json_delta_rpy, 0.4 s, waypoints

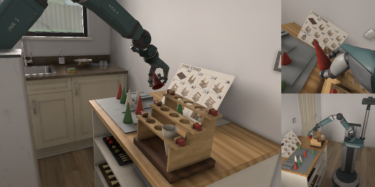R 202 -631 238, 19 -2 -98, -7 -100 1, 30, tips 15 16 125, 15 77 126, 7 44 71. Base. Camera -538 -133 473, 83 -46 -31, -48 -88 4

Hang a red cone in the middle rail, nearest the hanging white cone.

{"arm": {"position": {"x": -65.4, "y": 5.4, "z": 47.3}, "rotation": {"roll": 2.0, "pitch": 25.9, "yaw": 29.4}, "grip": 0.28, "thumb": {"thumb_x": 0.0, "thumb_y": 2.0, "thumb_z": -0.1}, "index": {"index_x": 0.2, "index_y": -2.2, "index_z": -0.2}, "middle": {"middle_x": 0.0, "middle_y": 0.0, "middle_z": 0.4}}, "base": {"forward": -0.1, "left": 0.0, "turn_left": 0.0}}
